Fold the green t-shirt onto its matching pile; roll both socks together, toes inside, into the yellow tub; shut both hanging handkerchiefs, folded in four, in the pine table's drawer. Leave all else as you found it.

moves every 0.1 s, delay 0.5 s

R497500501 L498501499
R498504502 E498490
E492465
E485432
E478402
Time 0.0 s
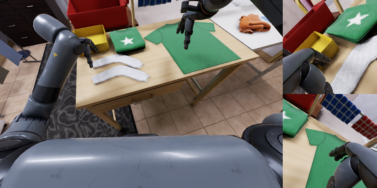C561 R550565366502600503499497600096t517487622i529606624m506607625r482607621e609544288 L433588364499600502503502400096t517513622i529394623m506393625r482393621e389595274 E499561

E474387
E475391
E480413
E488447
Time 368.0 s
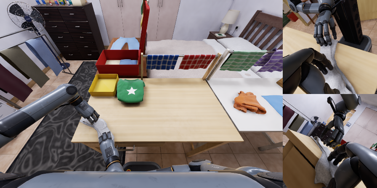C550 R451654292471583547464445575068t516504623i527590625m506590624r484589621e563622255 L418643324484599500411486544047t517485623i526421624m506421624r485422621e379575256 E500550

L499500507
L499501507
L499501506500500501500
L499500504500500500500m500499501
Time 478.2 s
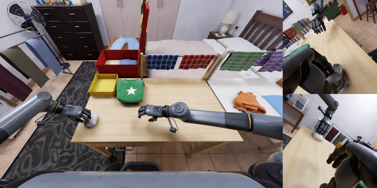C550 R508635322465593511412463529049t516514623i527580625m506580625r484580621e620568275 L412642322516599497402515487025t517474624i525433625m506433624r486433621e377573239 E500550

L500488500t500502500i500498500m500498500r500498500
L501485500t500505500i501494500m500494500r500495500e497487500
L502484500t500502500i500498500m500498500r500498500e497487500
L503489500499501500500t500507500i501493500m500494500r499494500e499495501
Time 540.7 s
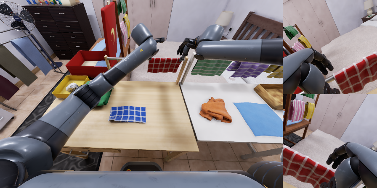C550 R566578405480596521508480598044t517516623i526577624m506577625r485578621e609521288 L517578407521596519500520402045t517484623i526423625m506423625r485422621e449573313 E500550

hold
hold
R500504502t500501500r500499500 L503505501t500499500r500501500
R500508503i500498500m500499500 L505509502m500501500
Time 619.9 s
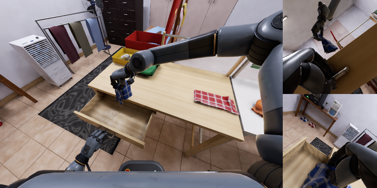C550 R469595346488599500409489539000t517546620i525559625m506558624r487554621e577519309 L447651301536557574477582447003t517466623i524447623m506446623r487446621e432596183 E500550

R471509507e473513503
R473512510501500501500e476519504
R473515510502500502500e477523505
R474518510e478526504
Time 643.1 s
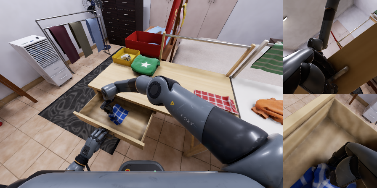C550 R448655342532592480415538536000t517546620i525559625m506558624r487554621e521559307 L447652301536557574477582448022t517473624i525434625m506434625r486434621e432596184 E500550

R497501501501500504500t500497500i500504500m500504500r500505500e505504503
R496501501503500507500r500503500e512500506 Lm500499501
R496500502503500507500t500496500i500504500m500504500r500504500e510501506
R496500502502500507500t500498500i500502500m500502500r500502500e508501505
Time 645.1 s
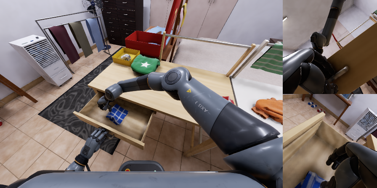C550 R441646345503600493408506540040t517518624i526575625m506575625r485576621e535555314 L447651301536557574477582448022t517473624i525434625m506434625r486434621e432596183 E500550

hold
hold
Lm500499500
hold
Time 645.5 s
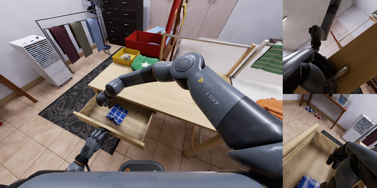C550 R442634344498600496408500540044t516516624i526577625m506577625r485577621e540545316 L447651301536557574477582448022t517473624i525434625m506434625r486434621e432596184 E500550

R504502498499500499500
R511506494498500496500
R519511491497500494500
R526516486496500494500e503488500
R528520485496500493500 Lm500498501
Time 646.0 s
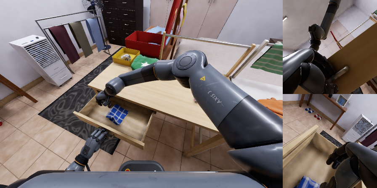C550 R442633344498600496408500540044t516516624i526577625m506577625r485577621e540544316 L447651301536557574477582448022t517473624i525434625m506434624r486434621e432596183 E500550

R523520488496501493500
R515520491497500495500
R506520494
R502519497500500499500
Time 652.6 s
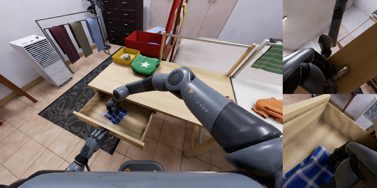C550 R453655345512598488410516540044t516516624i526577625m506576624r485577621e537557315 L447651301536557574477582448022t517473624i525434625m506434625r486434621e432596183 E500550

R491501503m500505501
R494502502
R496500501
R499493499501500502500i500499500
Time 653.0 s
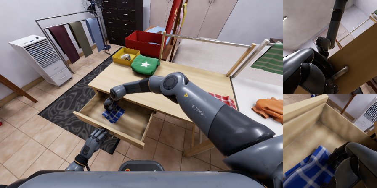C550 R448655348512598487410516539044t516516624i526577625m506576624r485577621e533560313 L447651301536557574477582448022t517473624i525434625m506434625r486434621e432596183 E500550

R503483498501500503500
R506472497501500503500m500499500e518475511
R507466495501500504500m500497499
R507469495501500504500
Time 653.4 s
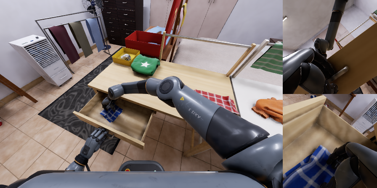C550 R445655349511599487409515540045t516516624i526578625m506577624r485577621e530563311 L447651301536557574477582448022t517473624i525434625m506434625r486434621e432596183 E500550

R505477496501500503500
R502488498m500499500
hold
hold
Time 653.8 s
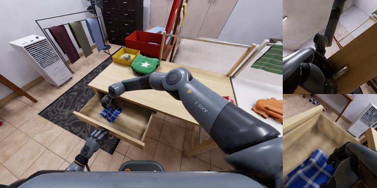C550 R446647348507599490409511540046t516516624i526577625m506580625r485577621e535557314 L447651301536557574477582448022t517473624i525434625m506434625r486434621e432596183 E500550

hold
R504493499501500501500i500501500m500501500r500501500
R508485498503500501500t500499500i500502500r500502500
R514476496503500501500e511465500
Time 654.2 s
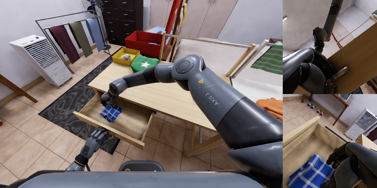C550 R447639346503600491409506540045t516516624i526577625m506578624r485577621e541547316 L447651301536557574477582448022t517473624i525434625m506434625r486434621e432596184 E500550

R518468494502500501500t500498500m500501500e513457498
R523463494503500501500e516451494
R526462493503500501500i500501500m500502500r500501500e519450490 Lm500499500
R528466493502500501500m500501500e521455487
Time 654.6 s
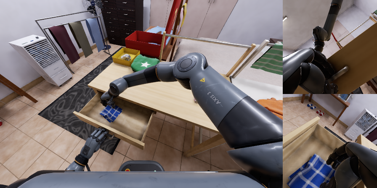C550 R449637346502600493409505540045t516516624i526577625m506578624r485578621e542546316 L447651301536557574477582448022t517473624i525434625m506434625r486434621e432596183 E500550

R529471493502500501500t500498500i500502500m500502500r500502500
R532478495
R535483497t500497500i500502500m500502500r500502500
R541487501i500502500m500502500r500502500
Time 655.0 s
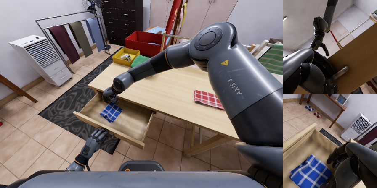C550 R457623343501600498408501540048t516514624i526579625m506579624r485579621e547528315 L447652301536557574477582448022t517473624i525434625m506434625r486434621e432596183 E500550

R545488503t500498500i500502500m500502500r500502500
R540490504i500502500r500502500
R533493505t501498500i500502500m500502500r500502500
R529495505
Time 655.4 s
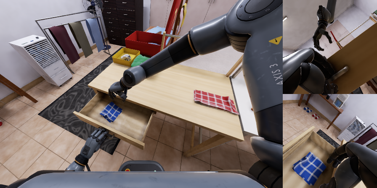C550 R470611341499600501408499540051t516513624i527581625m506581624r484581621e558511310 L447652301536557574477582448022t517473624i525434625m506434624r486434621e432596184 E500550

R528495504t500498500i500502500m500502500r500502500
R530494505t500499500i500501500
R531495506t500499500i500501500
R531495506t500499500i500501500m500501500
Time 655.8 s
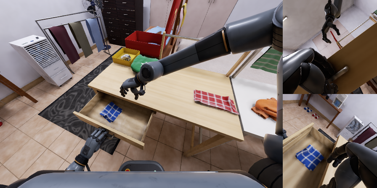C550 R488605342499600501408499540056t516511624i527583625m506583624r484583621e576509305 L447652301536557574477582448022t517473624i525434625m506434624r486434621e432596184 E500550

R531495506t500498500r500501500
R531496506i500501500m500501500
R531496506i500502500m500502500r500502500 Lm500498501
R531496505t500499500
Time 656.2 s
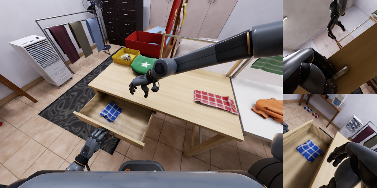C550 R501603344499600501408499540059t517509624i527585625m506585624r484585621e589511300 L447652301536557574477582448022t517473624i525434625m506434624r486434621e432596184 E500550

R531497505t500498500
R530497505i500501500r500501500
R530497505i500501500m500501500r500501500 Lm500499500
R530497505i500501500r500501500
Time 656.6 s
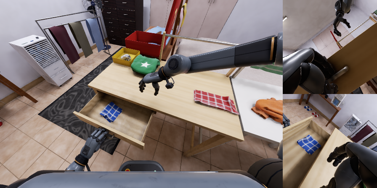C550 R515601346499600501408499540062t517507624i527586625m506586624r484586621e600514294 L447652301536557574477582448022t517473624i525434625m506434624r486434621e432596184 E500550

R531498505t500498500i500502500m500503500r500502500
R539498505
R548499505t500498500i500502500r500502500
R552500503499500500500t500498500
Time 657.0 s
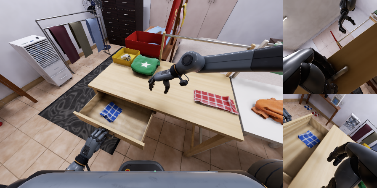C550 R528599349499600501408499540065t517506624i527587625m506587624r484588621e609517286 L447652301536557574477582448022t517473624i525434625m506434625r486434621e432596184 E500550

R550502502i500502500m500501500r500502500
R541503501499500500500i500501500
R532503500t500499500i500501500
R527503500
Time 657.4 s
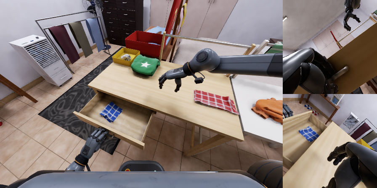C550 R544598351499600501408499540069t517504624i527589625m506590624r484589621e616520279 L447652301536557574477582448022t517473624i525434625m506434625r486434621e432596183 E500550

R527503500t500499500i500501500m500501500r500501500
R528504500499500500500
R529504500i500501500m500501500
R528505499
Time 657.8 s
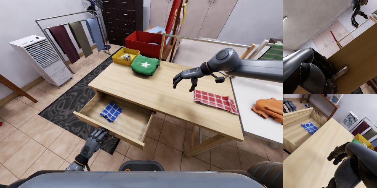C550 R564599351499600500408499540071t517503624i528591625m506591624r483591621e621524270 L447652301536557574477582448022t517473624i525434625m506434625r486434621e432596184 E500550

R528505499t500499500i500501500m500501500r500501500
R528505500499500500500
R527505500i500501500m500501500
R527505499
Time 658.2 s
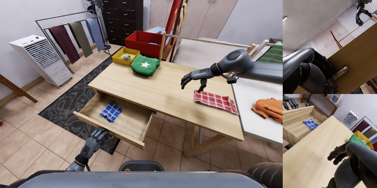C550 R576600351499600499408499540073t516502624i528592625m506592624r483592621e623526266 L447652301536557574477582448022t517473624i525434625m506434625r486434621e432596184 E500550

R529505499t500499500i500501500m500502500r500501500
R536507499499500500500e500502502
R543509499t501498500i500502500r500502500e499502505
R544510498
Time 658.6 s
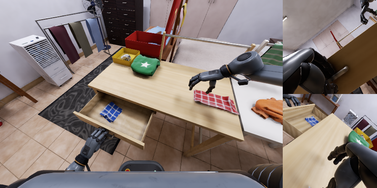C550 R589603351498600499408499540075t516501624i528593625m506592624r483593621e624527264 L447652301536557574477582448022t517473624i525434625m506434625r486434621e432596184 E500550

R540509498499500499500t500498500m500501500r500502500
R534508498t500499500i500501500
R527506499499500500500t500499500i500501500m500502500
R519504500t500499500i500501500r500501500
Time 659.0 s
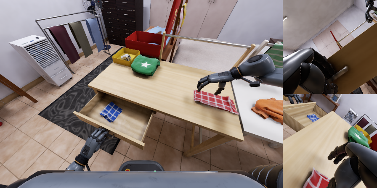C550 R604605350498600498408499539077t516500624i528593625m506594624r483594621e624528264 L447652301536557574477582448022t517473624i525434625m506434625r486434621e432596184 E500550

R512503500499500500500
hold
hold
R500500500
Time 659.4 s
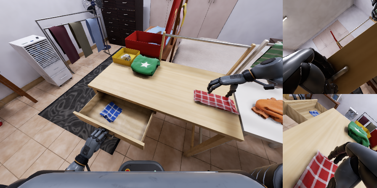C550 R620609349498600497408499539080t517498624i528595625m506595624r483596621e624531266 L447651301536557574477582448022t517473624i525434625m506434625r486434621e432596183 E500550

hold
R500501499i500501500m500501500
R500509497500499500500
R500518494500498500500t500499500r500501500 Lm500499501
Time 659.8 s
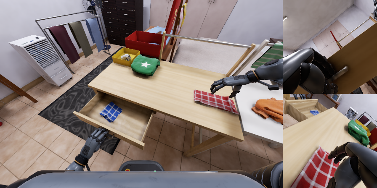C550 R624610349497600495408499539082t517497624i528596625m506596624r483596621e624532268 L447651301536557574477582448022t517473624i525434625m506434625r486434621e432596183 E500550

R499525493500497501500
R499527493500496501500
R500522496
R500515498 Lm500499500
R500511500
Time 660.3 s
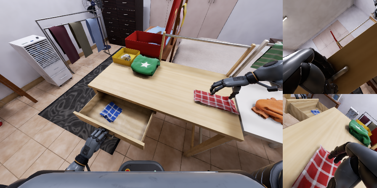C550 R624613348497600496408499538083t517497624i528597625m506597624r483596621e624533268 L447651301536557574477582448022t517473624i525434625m506434625r486434621e432596184 E500550

R500509500501500500500
R500507500 Lm500499500
R500504500
hold
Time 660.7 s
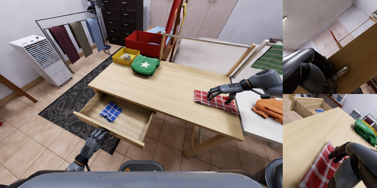C550 R624623346496600495406498535084t517496623i528597625m506597624r483597621e624536270 L447651301536557574477582448022t517473624i525434625m506434625r486434621e432596183 E500550

hold
R500503500m500501501
Rt500503500i500498500m500498501r500499500
R499504501t500509502i500496501m500497501r501494500
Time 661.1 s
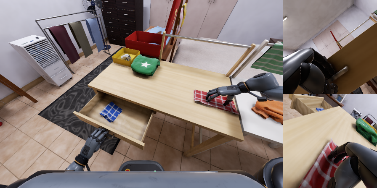C550 R624626346496600496406498535085t517496623i528597625m506597624r483597621e624538271 L447651301536557574477582448022t517473624i525434625m506434625r486434621e432596183 E500550

R498504501t501518501i499491501m500494500
R498504501t501531500i499485501m500490500r500495500
R498504501499500500500t502536497i499482500m500489499
R497505501t502533494i499484498m500489499r500495500
R496505501t502520495i499489498m500491499r501493500
R497504501t500500499i500497499m500497500r500495500 Lm500500499
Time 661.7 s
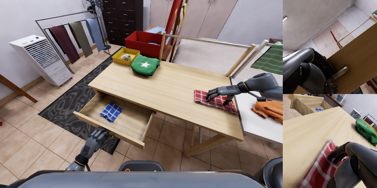C550 R624626346496600497406497535080t517498624i528594625m506595624r483593621e624538272 L447652301536557574477582448023t517473624i525434625m506434625r486434621e432596184 E500550

R498503500t499486503i500502500m500497501r501493500
R498503500t498474503i501510500m500504501r500499500
R497503501t499484502i500505500m500498501r501494500 Lm500500501
Rt499482501i501507500m500504501r500501499 Lm500500501
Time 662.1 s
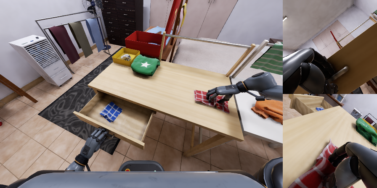C550 R623626347496600496406498535026t518535621i526575625m506582623r484588621e624538272 L447652301536557574477582448023t517473624i525434625m506433625r486434621e432596184 E500550

R498504500i500501500m500501501r500499499
R498504500500500501500t499489500
R498504501t499498501i500497501m500498501r500497500
R498504501t500507500i500498500m500499500r501494500
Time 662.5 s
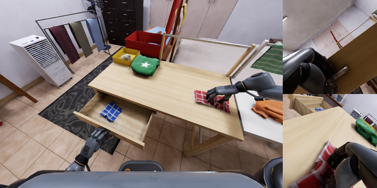C550 R621626347496600496406498535039t518523622i526578624m506580624r484582621e624538272 L447652301536557574477582448022t517473624i525434625m506434624r486434621e432596184 E500550

Rt501519498i499492499m500497499
R498505501t502532494i499486498m500494499
R497504501t503536490i499482496m500490498r500497500
R496503500500500501500t503526491i499485496m500489498r501495500
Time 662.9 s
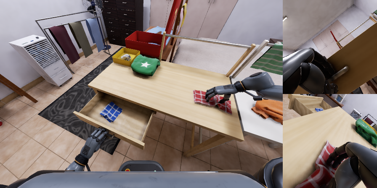C550 R620626348496600497406497535052t517511623i527580624m506579624r484581621e624538272 L447652301536557574477582448022t517473624i525434625m506434625r486434621e432596184 E500550

R497503500t501512496i499490498m500490499r501492500
R498502500500500501500t500500501i500496500m500495500r501492500
R498502501t500497503i500497500m500497501r501493500
R497502501t499494503i500499500r500495500
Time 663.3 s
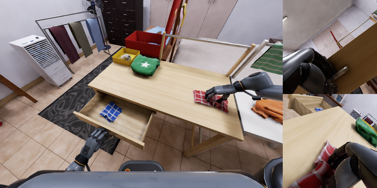C550 R619626348496600497406497535021t518534620i526569623m506574623r485575621e624538272 L447651301536557574477582448022t517473624i525434625m506434625r486434621e432596184 E500550

R497502501t499494503i500500501m500499501r500496500
R497502501500500501500t499495502r500497500
Rt500498502i500500501
R497502500500500501500t501506498i500496499m500498500r500498500
